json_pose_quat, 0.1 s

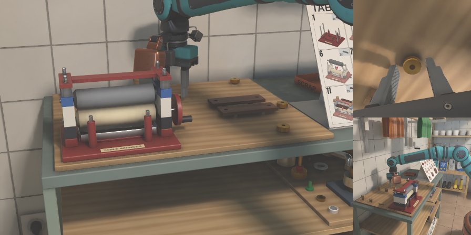R 960 202 797, 0 -1 -100, -77 -64 0, 42. Camera -106 592 1149, 88 -32 -35, -35 -94 -1
{"arm": {"position": [0.960, 0.202, 0.797], "rotation": [0.003, 0.905, -0.426, 0.001], "gripper": 0.042}}

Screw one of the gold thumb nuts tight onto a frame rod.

{"arm": {"position": [0.960, 0.202, 0.788]}}
